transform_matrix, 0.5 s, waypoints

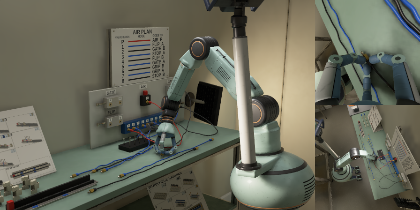R 407 98 10, -23 48 -85, 36 -76 -53, 11, tips 0 -13 131, 12 6 133, -12 5 132. Base. Camera -790 1548 659, 63 -74 -21, -76 -65 1
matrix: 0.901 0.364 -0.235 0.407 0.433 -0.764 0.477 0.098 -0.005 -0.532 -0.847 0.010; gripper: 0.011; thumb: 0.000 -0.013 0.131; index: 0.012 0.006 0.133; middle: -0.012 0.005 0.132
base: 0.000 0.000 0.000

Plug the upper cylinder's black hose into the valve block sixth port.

matrix: 0.901 0.364 -0.236 0.411 0.434 -0.764 0.478 0.089 -0.006 -0.533 -0.846 0.041; gripper: 0.000; thumb: 0.000 -0.012 0.130; index: 0.004 0.002 0.126; middle: -0.005 0.003 0.128
